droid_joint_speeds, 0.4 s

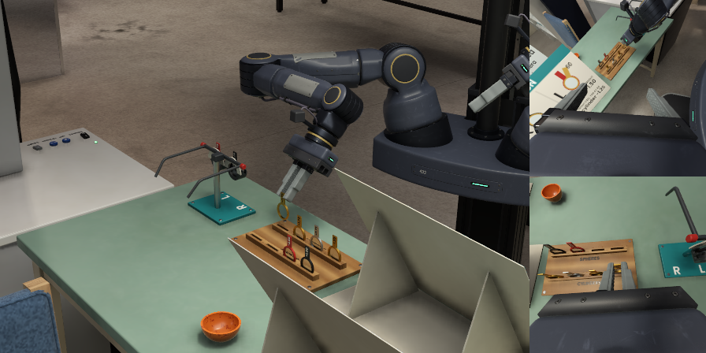R joints 51 75 80 119 48 -91 86, 532 -242 899, 63 -25 -74, -36 -93 1, 12. L joints -13 -6 -6 120 28 43 82, 398 105 1118, 39 -64 -65, -92 -24 -32, 110. Torso joints 505. Camera 1953 584 1686, -77 -48 -41, -52 85 -1

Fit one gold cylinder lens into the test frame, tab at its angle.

[-0.17, -0.56, 0.22, -0.08, 0.60, -0.30, -0.27, 1.00, 0.00, 0.00, 0.00, 0.00, 0.00, 0.00, 0.00, 0.00, 0.000]
